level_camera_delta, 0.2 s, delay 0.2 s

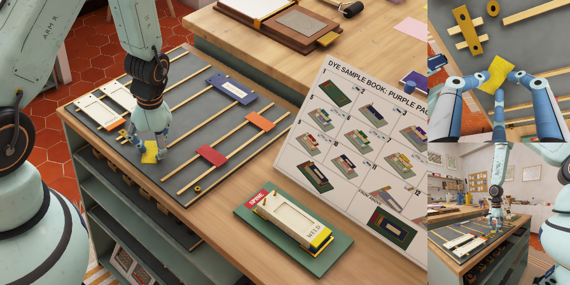R -123 857 857, 0 100 0, 100 0 -1, 35, tips 0 -26 147, 21 14 147, -21 14 147. Base. Camera 880, 2 70 72, 100 -3 0

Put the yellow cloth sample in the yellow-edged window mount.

R500502500500500500481t500509497i490492495m510492495 B500500500
